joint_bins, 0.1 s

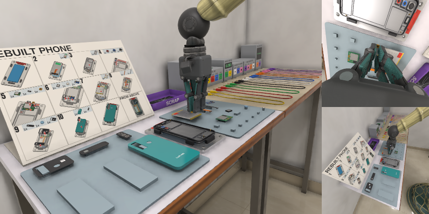R joints 151 15 14 100 -24 -56 111, 746 -222 938, 0 0 -100, 100 -2 0, 8. Torso joints 443. Camera 370 319 1140, 67 -69 -29, -73 -68 -7

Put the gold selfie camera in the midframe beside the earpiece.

123 125 131 122 130 126 129 18 128
